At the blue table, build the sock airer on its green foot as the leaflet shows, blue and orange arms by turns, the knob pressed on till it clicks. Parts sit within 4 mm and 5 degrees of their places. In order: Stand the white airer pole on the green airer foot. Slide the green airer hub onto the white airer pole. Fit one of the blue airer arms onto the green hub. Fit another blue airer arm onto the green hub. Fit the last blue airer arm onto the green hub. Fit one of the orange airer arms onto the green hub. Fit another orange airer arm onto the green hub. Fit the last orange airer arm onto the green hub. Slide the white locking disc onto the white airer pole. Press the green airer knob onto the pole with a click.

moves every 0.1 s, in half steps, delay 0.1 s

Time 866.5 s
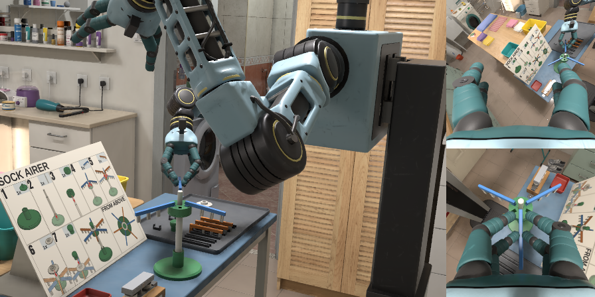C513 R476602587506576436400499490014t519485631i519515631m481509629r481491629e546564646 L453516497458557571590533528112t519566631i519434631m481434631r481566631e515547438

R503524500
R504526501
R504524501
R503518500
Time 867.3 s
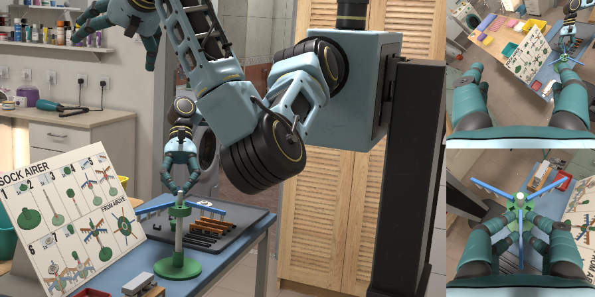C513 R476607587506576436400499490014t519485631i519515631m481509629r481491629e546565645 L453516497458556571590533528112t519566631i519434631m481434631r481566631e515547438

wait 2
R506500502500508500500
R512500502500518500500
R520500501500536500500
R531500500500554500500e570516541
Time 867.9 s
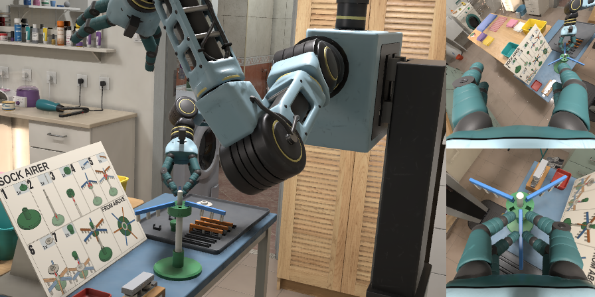C513 R476608587501577436400499498014t519485631i519515631m481509629r481491629e549567647 L453516497458556571590533528112t519566631i519434631m481434631r481566631e515547438

R542500496500578500500
R550500490500596500500
R552498481497604500500
R550496474496602502500
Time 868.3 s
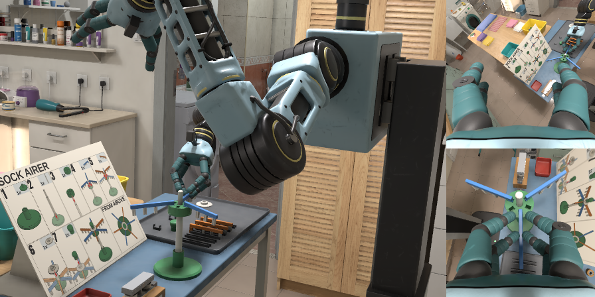C513 R482608587473578443409499542014t519485631i519515631m481509629r481491629e565570654 L453516497458556571590533527112t519566631i519434631m481434631r481566631e515547438

R542494472496590502500
R530494473496576502500
R520494480497558500500
R513496487499540502500
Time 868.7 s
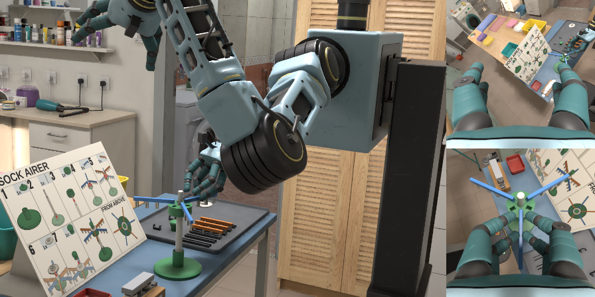C513 R487608583451577459435499576014t519485631i519515631m481509629r481491629e574575652 L453516497458556571590533528112t519566631i519434631m481434631r481566631e515547438

R508498494499524502500
hold
hold
hold
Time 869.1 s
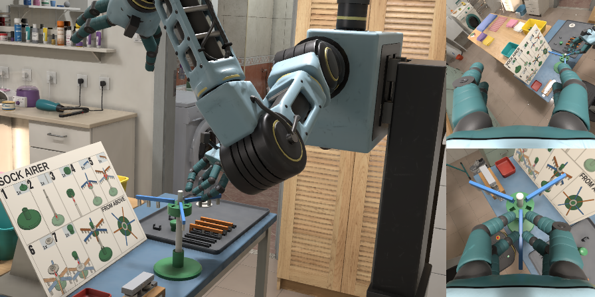C513 R487607582446576464444499583014t519485631i519515631m481509629r481491629e576577650 L453516497458557571590533528112t519566631i519434631m481434631r481566631e515547438

hold
Rm500491496r500509496
Rm500497499r500503499
Rt500499500i500501500m500501500r500499500
Rt500497500i500503500m500503500r500497500
Rt500498500
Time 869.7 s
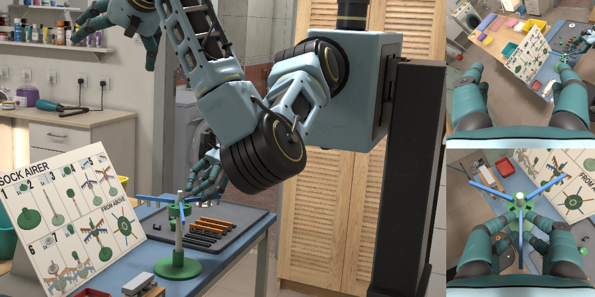C513 R487607582446576464444499583015t519485631i519516631m481511629r481490629e576577650 L453516497458556571590533528112t519566631i519434631m481434631r481566631e515547438

hold
Rm500502500r500497500
Rt500499500m500504501r500496501
Rm500504502r500495502
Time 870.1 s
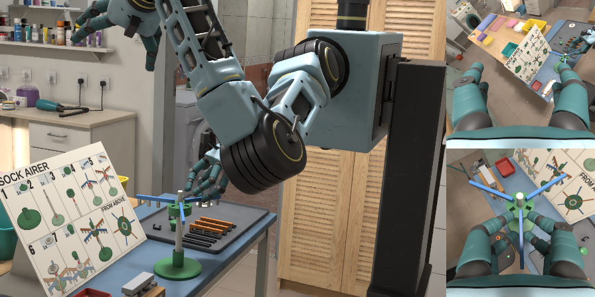C513 R487607582446576464444499583019t519483631i519518631m481513629r481487629e576577650 L453516497458556571590533528112t519566631i519434631m481434631r481566631e515547438

Rm500504502
Rr500497501
hold
Rm500501500
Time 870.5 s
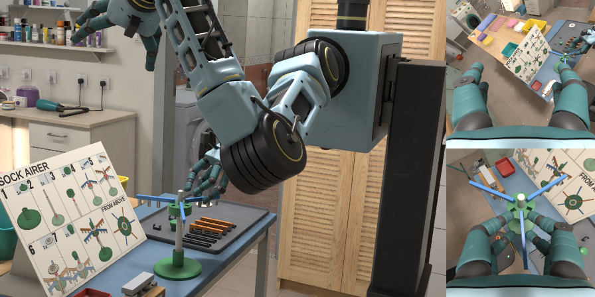C513 R487607582446576464444499583020t519482631i519518631m481517631r481482631e576577650 L453516497458556571590533528112t519566631i519434631m481434631r481566631e515547438

R502496501t500501500i500499500m500499500r500501500
R503484500t500504499i500492498m500493498r500507498
R503470505500502500500t500503500i500497500m500498500r500503500
R504456527500512500500t500505498i500491497m500491497r500509497
R504454558500524500500t500499501i500500501m500501501r500499501
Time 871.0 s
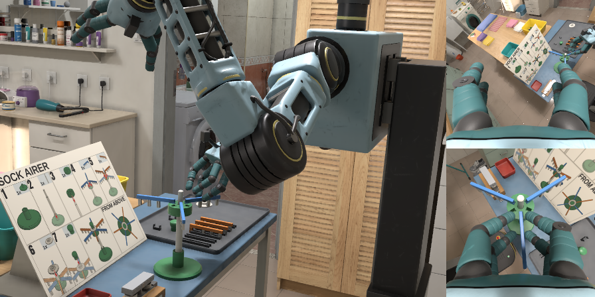C513 R488605582446576464444500583013t519485630i519514631m481514630r481486630e575576650 L453516497458556571590533528112t519566631i519434631m481434631r481566631e515547438

R506474596499544502500t500499501i500502501m500502501
R507500626500560503500
R508534640499570504500
R508562640499574504500i500501500
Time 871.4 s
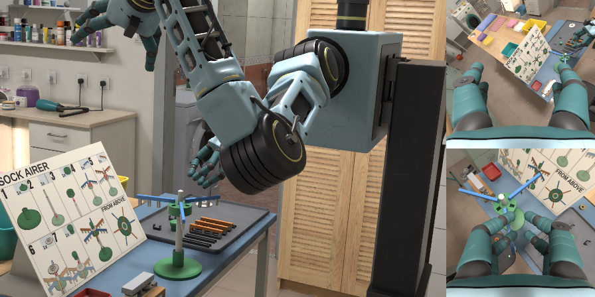C513 R488601596439576477464500593014t519485631i519514631m481514631r481486631e584574654 L453516497458556571590533527112t519566631i519434631m481434631r481566631e515547438

R506594630499576504500e567510483
R506616620502578504500e554524464
R507626607502574504500
R507624595502570504500
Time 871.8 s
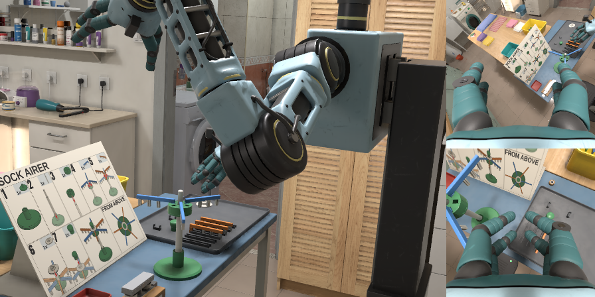C513 R488615617433575502503501600014t519485631i519515631m481515631r481485631e593576650 L453516497458556571590533528112t519566631i519434631m481434631r481566631e515547438

R507610582503560503500
R507594566503550503500
R507568548503536503500
R506548531502526501500e496516473
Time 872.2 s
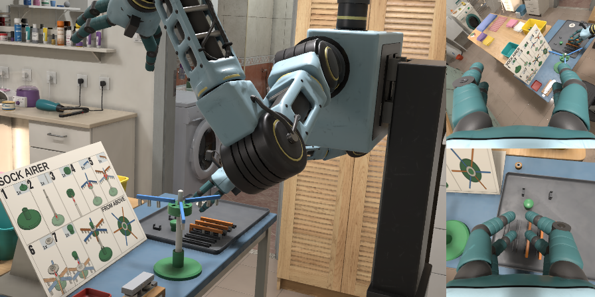C513 R488632630436574523534500594014t519485631i519515631m481515631r481485631e595582642 L453516497458557571590533528112t519566631i519434631m481434631r481566631e515547438

R506528518
hold
hold
hold
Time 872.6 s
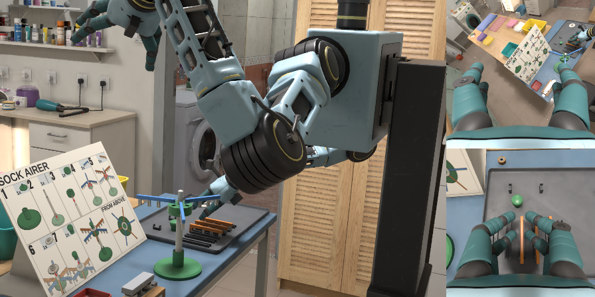C513 R489636633438573528542500591014t519485631i519515631m481515631r481485631e595583640 L453516497458557571590533528112t519566631i519434631m481434631r481566631e515547438

hold
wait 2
R503510500
R504522501
R504532501
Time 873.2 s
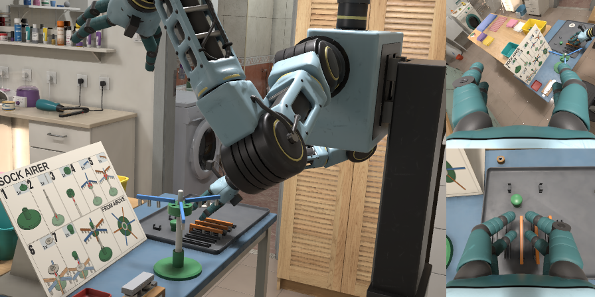C513 R489638633438573529542500591014t519485631i519515631m481515631r481485631e595583640 L453516497458557571590533528112t519566631i519434631m481434631r481566631e515547438

R506534500
R506534500
R503530500
R503522500
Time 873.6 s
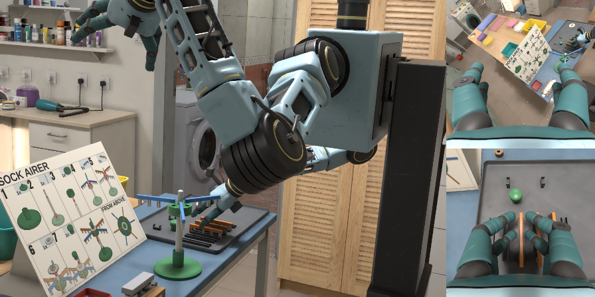C513 R489643633438573529542500591014t519485631i519515631m481515631r481485631e594584638 L453516497458557571590533528112t519566631i519434631m481434631r481566631e515547438

R503516500
hold
hold
hold
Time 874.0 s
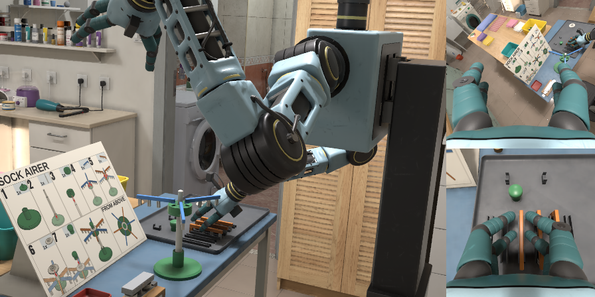C513 R489645633438573529542500591014t519485631i519515631m481515631r481485631e594584637 L453516497458557571590533528112t519566631i519434631m481434631r481566631e515547438

hold
Rm500492499r500508499
Rm500487495r500513495
Rm500487495r500513495
Rm500488494r500512494
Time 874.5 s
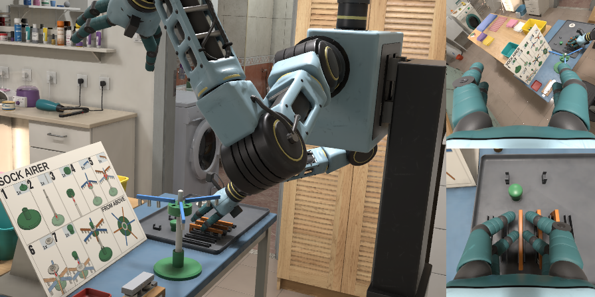C513 R489645633438573529542500591014t519485631i519515631m481510630r481491630e594584637 L453516497458557571590533528112t519566631i519434631m481434631r481566631e515547438

Rm500488494r500512494
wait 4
R502486501
R503470500
R503444490e504492514
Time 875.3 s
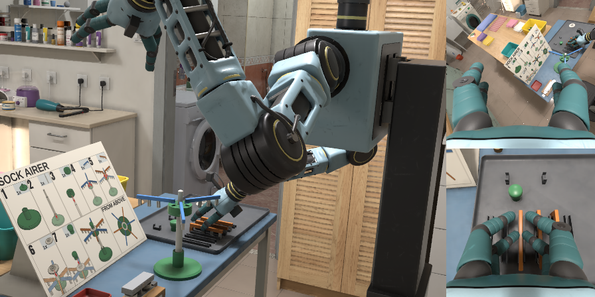C513 R489644633438573529542500591014t519485631i519515631m481509630r481491630e594584638 L453516497458557571590533528112t519566631i519434631m481434631r481566631e515547438

R503420474e503494513
R502396444e496502499
R501382418e487512481
R502372395e474522463
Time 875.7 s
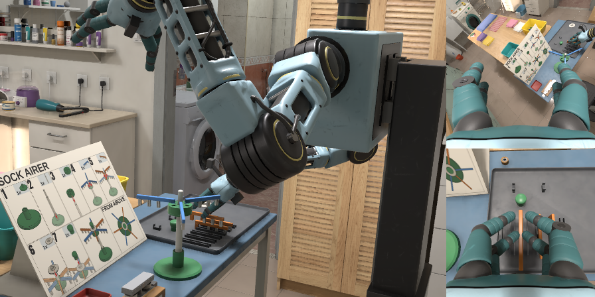C513 R489630627438573528542500591014t519485631i519515631m481509630r481491630e594584638 L453516497458557571590533528112t519566631i519434631m481434631r481566631e515547438

R502368382e459528450
R503364378e443532437
R502366376e430532425
R503376372e419528413
